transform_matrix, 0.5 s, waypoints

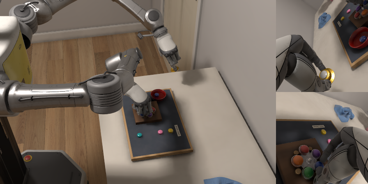R 585 -5 45, 4 -3 -100, 73 -68 5, 4, tips 17 36 122, 19 64 124, 7 48 68, -11 46 60. L 723 224 106, 38 -11 -92, -27 94 -23, 11, tips 15 -30 134, 16 -68 136, 7 -48 68, -11 -46 60. Base. Camera 607 -1011 1082, -3 74 -68, 100 2 -2
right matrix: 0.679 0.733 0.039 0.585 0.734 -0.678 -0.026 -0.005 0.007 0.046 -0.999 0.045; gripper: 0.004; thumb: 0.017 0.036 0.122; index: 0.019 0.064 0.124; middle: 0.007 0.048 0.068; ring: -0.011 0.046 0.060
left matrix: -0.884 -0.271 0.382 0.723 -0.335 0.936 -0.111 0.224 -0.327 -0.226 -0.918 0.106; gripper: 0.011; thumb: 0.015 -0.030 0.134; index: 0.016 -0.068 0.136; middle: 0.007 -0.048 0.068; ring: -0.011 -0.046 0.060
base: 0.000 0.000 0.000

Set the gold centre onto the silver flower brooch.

right matrix: 0.679 0.733 0.038 0.585 0.734 -0.678 -0.026 -0.005 0.007 0.046 -0.999 0.044; gripper: 0.010; thumb: 0.016 0.031 0.122; index: 0.018 0.070 0.124; middle: 0.007 0.046 0.077; ring: -0.011 0.045 0.068
left gripper: 0.000; thumb: 0.019 -0.042 0.131; index: 0.018 -0.056 0.132; middle: 0.007 -0.048 0.069; ring: -0.011 -0.045 0.061
